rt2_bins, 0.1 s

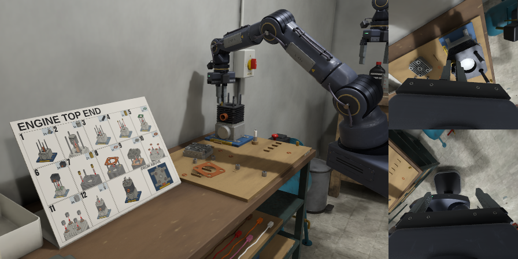R 341 -124 1210, 0 0 -100, 0 -100 0, 110. L 556 447 1039, -4 -1 -100, 11 -99 1, 11. Base. Camera -724 959 1298, 92 -28 -27, -29 -96 0

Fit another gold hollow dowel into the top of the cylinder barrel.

0 128 128 128 128 128 128 0 128 129 128 132 124 128 255 128 128 128
